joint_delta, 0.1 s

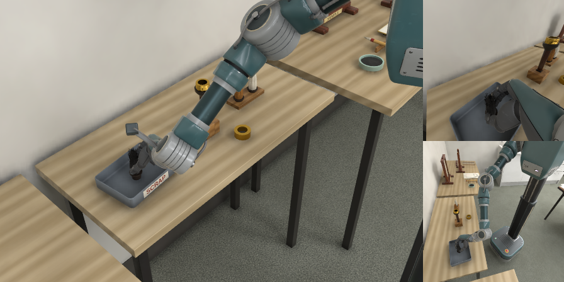R joints 55 -4 -114 43 -157 72 -1, 626 -2 48, 61 12 -79, 19 -98 0, 20, tips 15 28 124, 23 63 125, 6 63 125, -10 43 56, -22 42 51. Torso joints 841. Base. Camera 129 788 892, 27 -71 -65, -94 -33 -3

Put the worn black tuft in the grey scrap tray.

R501501500503502501500501t500500500i500501500m500501500r500499500l501500500 B500500500
